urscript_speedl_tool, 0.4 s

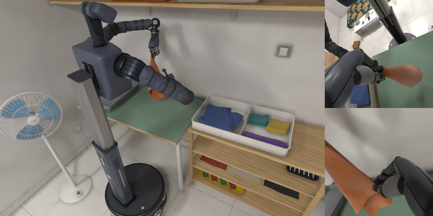R -63 801 1448, -64 48 60, 65 -9 76, 0, tips 15 37 125, 18 50 125, 4 49 126, -13 47 122, -27 49 110. L -122 614 1515, 6 99 14, 29 -15 95, 0, tips 16 -42 126, 25 -53 127, 3 -48 126, -13 -47 122, -28 -49 110. Base. Camera 1880, -6 60 80, 100 9 0

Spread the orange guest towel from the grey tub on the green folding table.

speedl(in_tool([-0.004, 0.018, -0.022, -0.01, -0.04, -0.08]), a=5) # right
rq_move(254) # right
set_thumb([0.000, 0.000, 0.000]) # right
set_index([0.000, 0.000, 0.000]) # right
set_middle([0.000, 0.000, 0.000]) # right
set_ring([0.000, 0.000, 0.000]) # right
set_little([0.000, 0.000, 0.000]) # right
speedl(in_tool([-0.001, 0.011, 0.003, 0.08, 0.10, -0.64]), a=5) # left
rq_move(255) # left
set_thumb([0.000, 0.000, 0.000]) # left
set_index([0.000, 0.000, 0.000]) # left
set_middle([0.000, 0.000, 0.000]) # left
set_ring([0.000, 0.000, 0.000]) # left
set_little([0.000, 0.000, 0.000]) # left
set_base([0.000, 0.000, 0.000])
